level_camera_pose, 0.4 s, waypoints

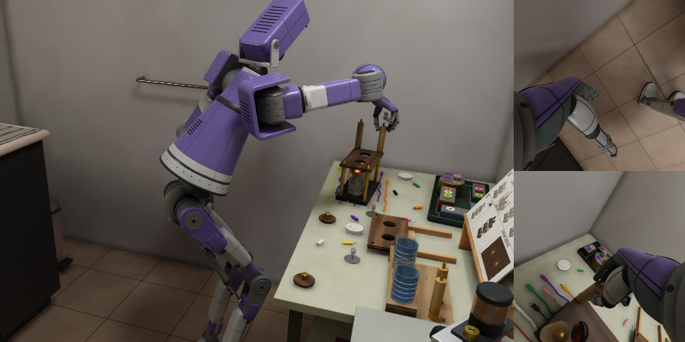R 526 500 1795, 1 100 0, 100 -1 -6, 26, tips 12 24 125, 24 65 125, 6 66 126, -10 43 56. L -199 1027 1923, -25 59 -76, -7 -80 -60, 96, tips 15 12 123, 21 -106 124, 4 -106 125, -13 -107 122. Base. Camera 1512, 2 37 93, 100 -5 0
R632625699501600500600499494026t500500500i500500500m500500500r500500500 L450757731475559424493420440096t500500500i500500500m500500500r500500500 B500500500

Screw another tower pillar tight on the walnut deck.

R632625699501600500600499508033t503498500i500506500m500505500r500497509 L450757731475559423492420441096
